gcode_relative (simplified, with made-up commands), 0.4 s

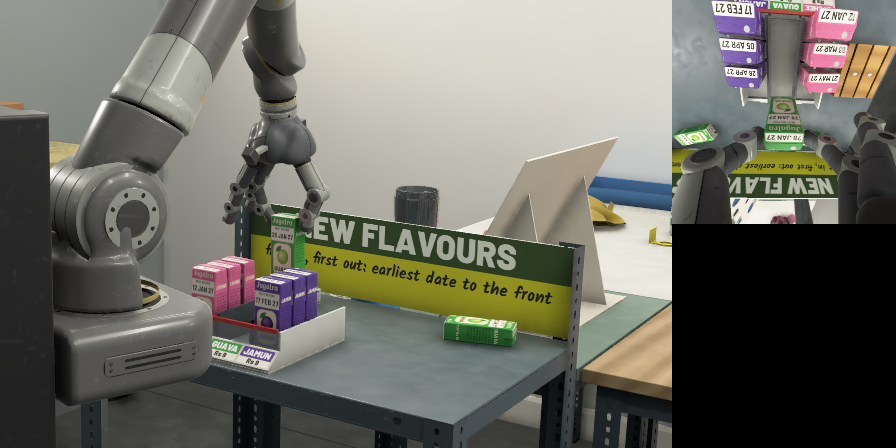R 571 332 203, 19 9 -98, -32 95 3, 45, tips 0 -36 176, 30 99 175, 0 33 178, -30 100 174. Base. Camera -526 -1129 560, 62 76 -20, 78 -63 3

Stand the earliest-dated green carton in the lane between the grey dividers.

G91 G1 X0.0 Y-2.0 Z-10.2 A-0.2 B-0.4 C0.3 S30.3
